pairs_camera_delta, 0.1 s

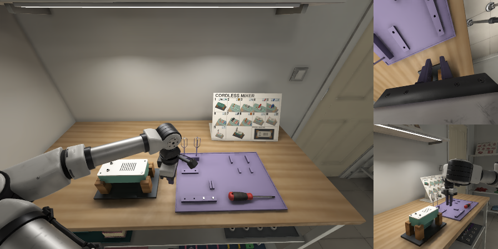R -59 214 567, -1 80 60, -16 59 -79, 21. Base. Camera 632, 0 -80 -60

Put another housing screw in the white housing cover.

position x=+62 y=+28 z=+2 rotation rx=+0.0 ry=-12.1 rz=-9.6
